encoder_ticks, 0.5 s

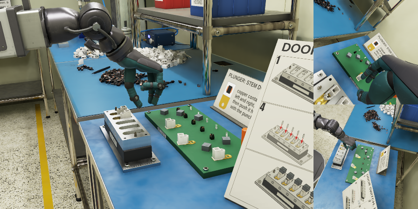R joints 9 94 26 9 -57 -27, 658 -58 95, 2 -12 -99, 97 23 0, 23, tips 15 28 122, 23 67 123, 6 67 123, -8 31 78, -18 32 70. Torso joints 584. Base. Camera 420 -818 368, 31 89 -34, 94 -34 -4
2146,3113,26,2154,1395,1745,23,15,28,122,23,67,123,6,67,123,-8,31,78,-18,32,70,584,0,0,2048

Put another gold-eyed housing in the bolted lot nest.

2026,3094,77,1704,1269,2529,23,15,28,122,23,67,123,6,67,123,-8,31,77,-18,32,71,584,0,0,2048
